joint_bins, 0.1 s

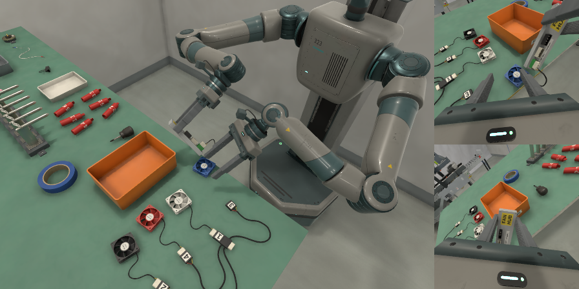R joints 79 33 -75 120 -150 98 -61, 717 -139 124, 82 -8 -57, -42 -75 -51, 47. L joints 67 26 -66 116 36 -84 55, 693 16 52, 68 -28 -67, -38 -92 0, 76. Torso joints 598. Camera 1005 404 728, -42 -50 -75, -77 63 2

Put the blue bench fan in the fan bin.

120 136 132 129 125 111 132 74 128 120 127 126 120 114 140 151 128
